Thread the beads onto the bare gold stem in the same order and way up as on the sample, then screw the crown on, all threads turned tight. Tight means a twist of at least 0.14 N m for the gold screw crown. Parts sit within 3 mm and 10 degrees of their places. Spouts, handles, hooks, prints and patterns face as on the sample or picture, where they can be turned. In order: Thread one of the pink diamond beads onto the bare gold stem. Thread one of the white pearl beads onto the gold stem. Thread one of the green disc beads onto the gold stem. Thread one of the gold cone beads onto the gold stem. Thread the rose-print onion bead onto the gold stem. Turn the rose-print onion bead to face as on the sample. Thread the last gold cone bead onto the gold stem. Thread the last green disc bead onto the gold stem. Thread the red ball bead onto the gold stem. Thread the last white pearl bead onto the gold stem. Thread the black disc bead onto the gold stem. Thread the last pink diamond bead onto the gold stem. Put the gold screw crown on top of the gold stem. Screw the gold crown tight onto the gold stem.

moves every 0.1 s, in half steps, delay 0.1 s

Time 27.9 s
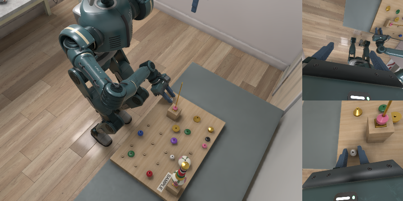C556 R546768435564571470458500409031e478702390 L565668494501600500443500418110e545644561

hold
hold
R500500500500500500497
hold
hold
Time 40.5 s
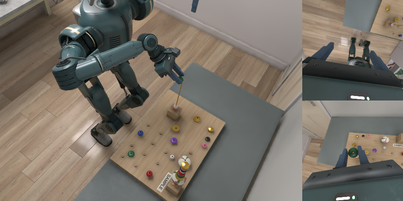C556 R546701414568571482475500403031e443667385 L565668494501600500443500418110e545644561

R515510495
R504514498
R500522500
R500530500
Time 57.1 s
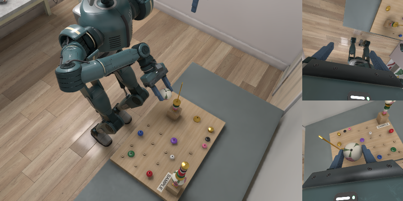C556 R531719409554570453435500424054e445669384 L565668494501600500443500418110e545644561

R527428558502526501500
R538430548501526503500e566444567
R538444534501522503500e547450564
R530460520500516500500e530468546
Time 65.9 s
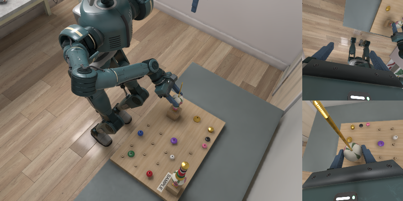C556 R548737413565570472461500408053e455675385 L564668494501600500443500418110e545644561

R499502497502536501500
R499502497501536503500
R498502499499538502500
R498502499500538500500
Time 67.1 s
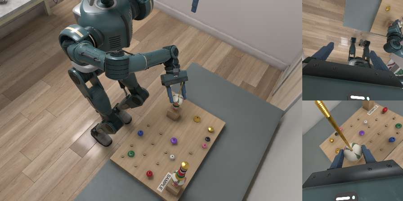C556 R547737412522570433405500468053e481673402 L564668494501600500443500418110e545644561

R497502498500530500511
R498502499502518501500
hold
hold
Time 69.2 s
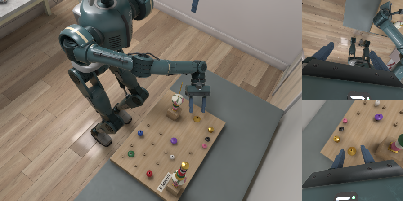C556 R574760411506571430400500492049e504697426 L565668494501600500443500418110e545644561

R505506492500498500497
hold
hold
hold
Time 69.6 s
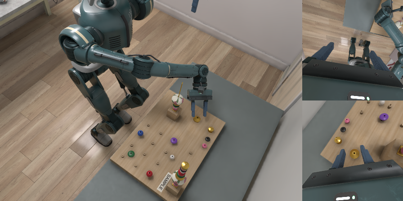C556 R576762408506571430400500491046e505699426 L565668494501600500443500418110e545644561

R499520497
R499538497
R501538498
R500526500e500526500 Le501500498
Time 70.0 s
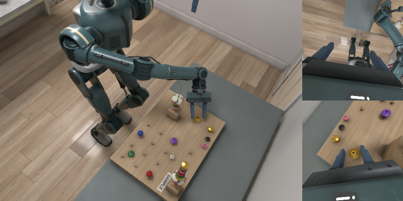C556 R576767408506571430400500491046e505702427 L565668494501600500443500418110e545644561

R500514500
hold
hold
R500500500500500500497
hold
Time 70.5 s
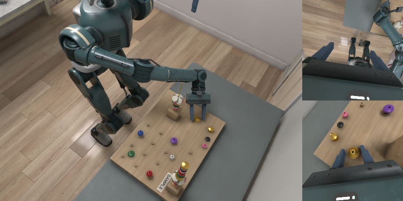C556 R576769408506571430400500491046e505706427 L565668494501600500443500418110e545644561

hold
R500500500500500500497
hold
R500500500500500500497
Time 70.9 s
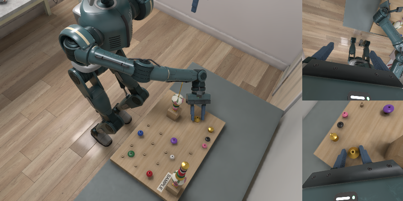C556 R576769408506571430400500491040e505705427 L565668494501600500443500418110e545644561

hold
R500500500500500500497
hold
R500500500500500500497
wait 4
R500480500
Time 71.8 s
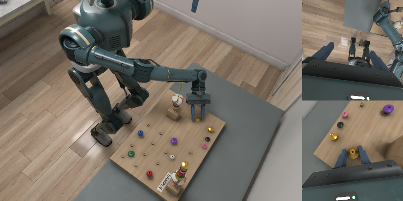C556 R576769408506571430400500491035e505705427 L565668494501600500443500418110e545644561

R501456503500498500500
R501438517500490500500
R499434535500480500500
R491432547500474500500
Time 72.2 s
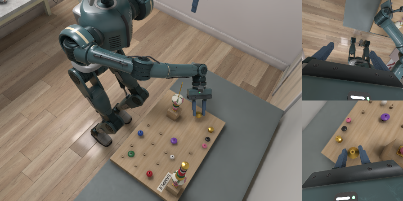C556 R576759410510571430401500485035e504699424 L565668494501600500443500418110e545644561

R484432550500468500500
R476432549500466500500
R469430544500466500500
R459430538502466501500
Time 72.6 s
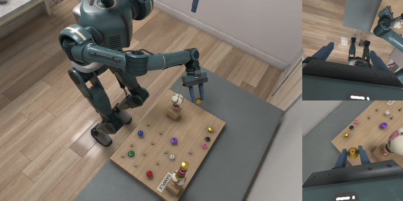C556 R572744421527570434408500462035e499685418 L565668494501600500443500418110e545644561

R452428533502466501500
R449426531500466500500
R445426529500464500500
R445428526502464501500
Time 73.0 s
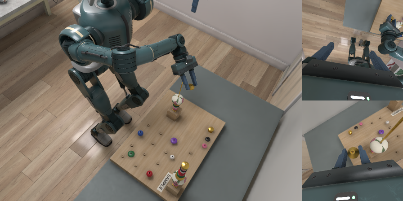C556 R561728428544570444421500439035e488672409 L565668494501600500443500418110e545644561

R447430523502466501500
R450432515500466500500e429466463
R454438501500466500500e424476460
R460446484500466500500
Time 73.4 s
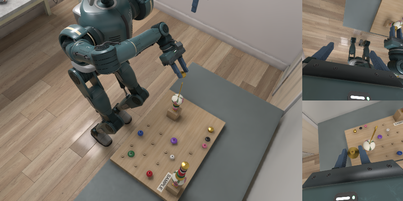C556 R549713433557570457440500420035e472663400 L565668494501600500443500418110e545644561

R467454466500466500500
R475462448500466500500
R482468436500466500500
R487480439500472500500
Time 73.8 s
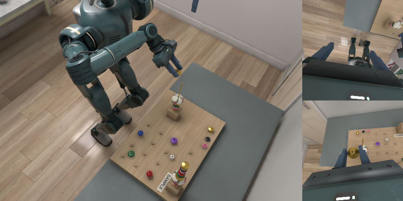C556 R543703424566570474463500407035e454665389 L565668494501600500443500418110e545644561

R493488452500482500500
R498494475499490502500
R501498491
hold
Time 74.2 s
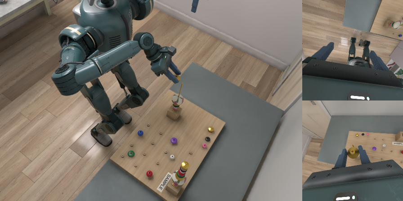C556 R541701416568571482475500403035e442671383 L565668494501600500443500418110e545644561

hold
hold
R515502495
R532502492
R535506490
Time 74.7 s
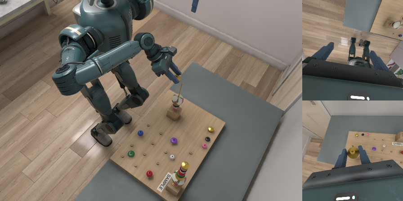C556 R542701415568571482475500403035e443672383 L564668494501600500443500418110e545644561

R529510493e517498504
R515512495
R504512498
R500522500
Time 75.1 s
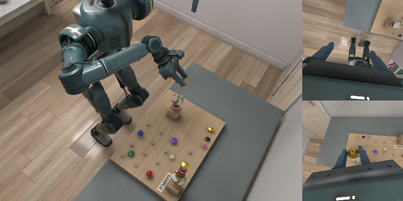C556 R548703413568571482474500403035e448671384 L565668494501600500443500418110e545644561

R500532500
R500554500
R499576502
R497584501e504530491
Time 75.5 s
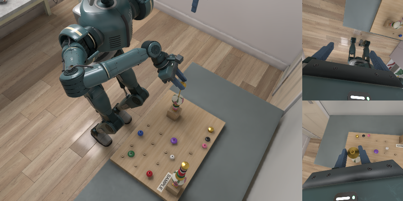C556 R549711413568571482475500403035e448675383 L564668494501600500443500418110e545644561

R497580501e505528492
R500558500
R500536500500500500510
R499518502
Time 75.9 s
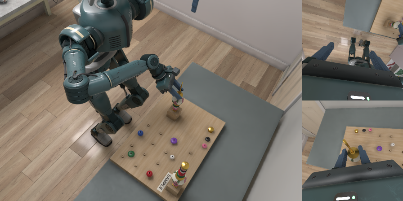C556 R548727413568571482474500403035e450681381 L564668494501600500443500418110e545644561

hold
hold
hold
hold
R478490505
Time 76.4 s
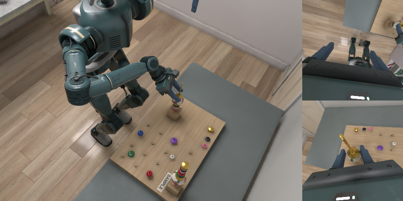C556 R548729414568571482474500403045e450682380 L565668494501600500443500418110e545644561

R454482508500498500497
R438486500500492500500
R430500483500486500500
R436522458500476500500
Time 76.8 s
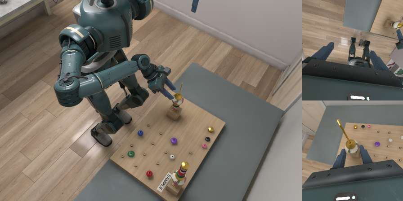C556 R538727414569571484478499402042e442682379 L565668494501600500443500418110e545644561

R447540439500468500500e383546493
R452550431502464501500
R453548429500464500500
R450548429500464500500
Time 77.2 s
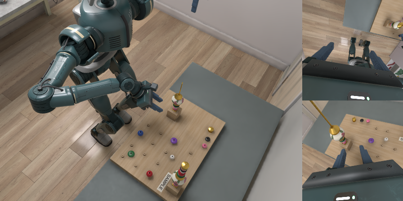C556 R526735401570571502502500400042e418692377 L564668494501600500443500418110e545644561

R449548428498464499500
R449550428498464499500
R449550431498462499500
R449550431497462501500
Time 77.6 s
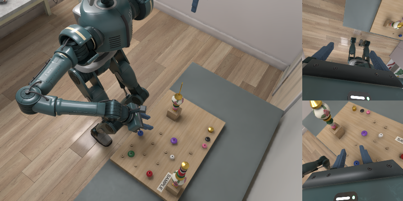C556 R515746385568571521529501404042e404700380 L564668494501600500443500418110e545644561

R449550431499462502500
R449548431500462500500
R450546434498464499500
R460538445498472499500
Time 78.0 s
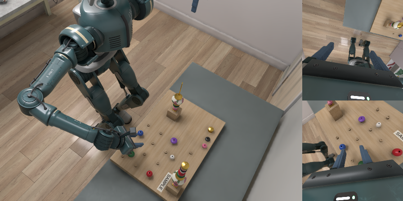C556 R503757370559570539554501416042e404703380 L565668494501600500443500418110e545644561

R472528463500480500500e525502490
R485514479499490502500e516498494
R495506492497496501500e505498496
Re501500498
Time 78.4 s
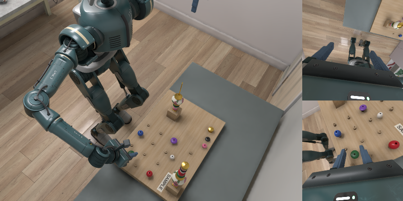C556 R498762362554571546564500423042e409704379 L565668494501600500443500418110e545644561

R500500500500500500500
hold
hold
hold
R500520500
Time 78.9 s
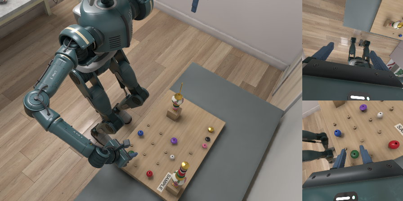C556 R498762362554571546565500424042e409704379 L565668494501600500443500418110e545644561

R500536500
R501536498
R500526500
R498514499
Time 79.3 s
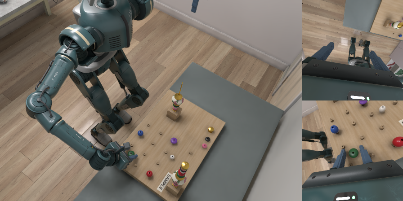C556 R498768362554571546565500424042e410705378 L565668494501600500443500418110e545644561

hold
hold
R500500500500500500497
hold
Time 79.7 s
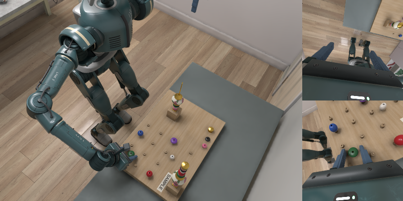C556 R498769362554571546565500424042e411706378 L565668494501600500443500418110e545644561

R500500500500500500497
R500500500500500500497
R500500500500500500497
R500500500500500500497
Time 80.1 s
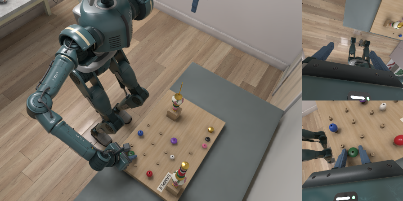C556 R498769362554570546565500424034e411706378 L565668494501600500443500418110e545644561

R500500500500500500497
R500500500500500500497
R500500500500500500497
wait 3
R502476501
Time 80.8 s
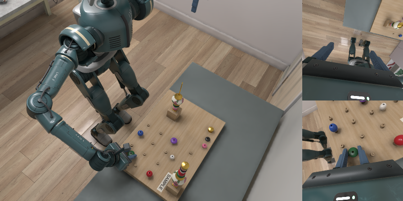C556 R498769362554570546565500424031e411706378 L565668494501600500443500418110e545644561

R502452504500502500500
R514436519500508500500
R526432536500516500500
R537430550500524500500
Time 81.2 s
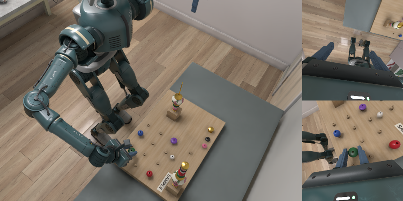C556 R499761364555571544563500422031e408704379 L564668494501600500443500418110e545644561

R543430559500528500500
R546432561500528500500
R544432560503530499500
R543432562503530499500e502482501
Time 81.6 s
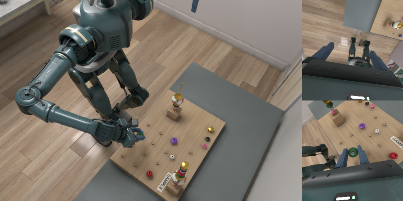C556 R508746376563571532546499411031e402702381 L564668494501600500443500418110e545644561

R543432562500530500500e515476495
R545432563500528500500e529468493
R545434563503530499500e537464491
R544434560503530499500
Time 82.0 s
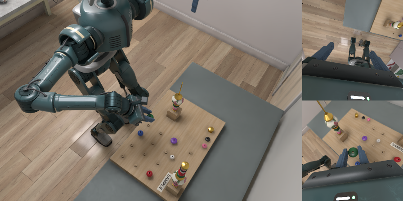C556 R518731390568571517525499403031e405697380 L564668494501600500443500418110e545644561

R547434559503530499500
R551434557502532501500
R552436556502532501500
R555436555500532500500
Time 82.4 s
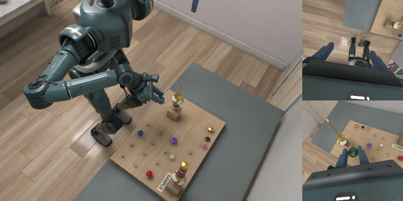C556 R528716403571571501502500400031e418686378 L564668494501600500443500418110e545644561

R555440550500532500500
R545452541503528499500e574434529
R532464528503520499500
R517480514500510500500
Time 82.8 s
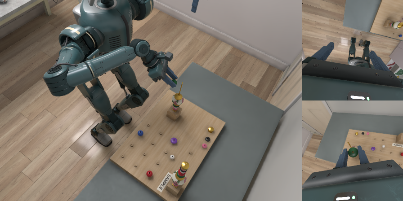C556 R539703414569571485479500402031e437670383 L565668494501600500443500418110e545644561

hold
hold
hold
R500500500
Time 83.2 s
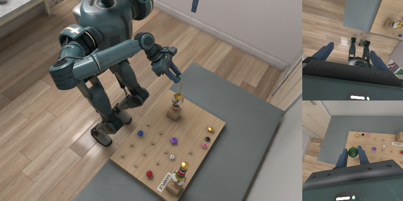C556 R542701415568571482475500403031e441667385 L565668494501600500443500418110e545644561

hold
hold
R514502497
R529504493
R532506492
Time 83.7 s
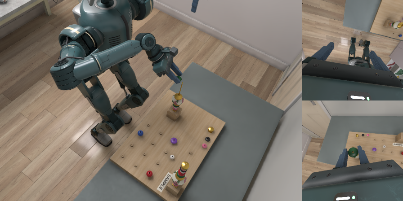C556 R544701415568571482475500403031e442667385 L564668494501600500443500418110e545644561

R525508495
R514512497
R504514498
R500518500
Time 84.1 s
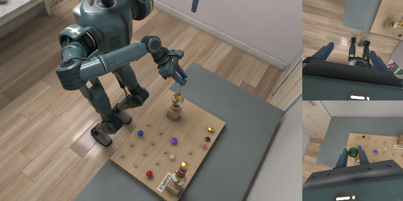C556 R548703414568571482475500403031e446668385 L565668494501600500443500418110e545644561

R500526500
R500544500
R500562500
R498570499e507520493
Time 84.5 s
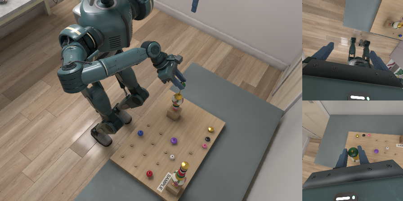C556 R548711414568571482475500403031e447670384 L565668494501600500443500418110e545644561

R497568501
R499550502
R500534500500502500510
R500516500
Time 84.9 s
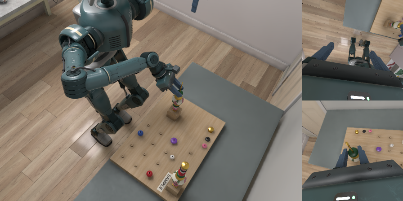C556 R548724414569571482475500403031e448675382 L565668494501600500443500418110e545644561

hold
hold
hold
hold
R480490506
